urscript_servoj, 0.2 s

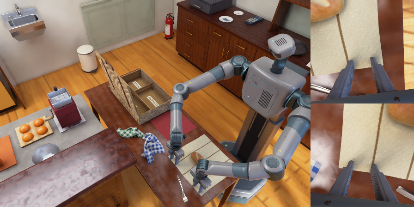R joints 74 21 -92 71 77 -78 52, 697 -121 13, 0 0 -100, 0 100 0, 41. L joints 80 19 -103 70 -94 71 -127, 699 115 13, 0 0 -100, 0 100 0, 39. Torso joints 793. Base. Camera 1257 481 1403, -39 -58 -71, -82 58 -1
servoj([1.2873, 0.3579, -1.6065, 1.2392, 1.3522, -1.3573, 0.9122]) # right
rq_move(174) # right
servoj([1.3882, 0.3339, -1.8020, 1.2287, -1.6470, 1.2349, -2.2141]) # left
rq_move(176) # left
set_torso([0.793])
set_base([0.000, 0.000, 0.0000])

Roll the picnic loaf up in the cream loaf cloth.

servoj([1.2834, 0.3517, -1.6079, 1.2251, 1.3543, -1.3576, 0.9073]) # right
servoj([1.3831, 0.3327, -1.8026, 1.2207, -1.6460, 1.2320, -2.2206]) # left
set_base([0.000, 0.000, 0.0002])
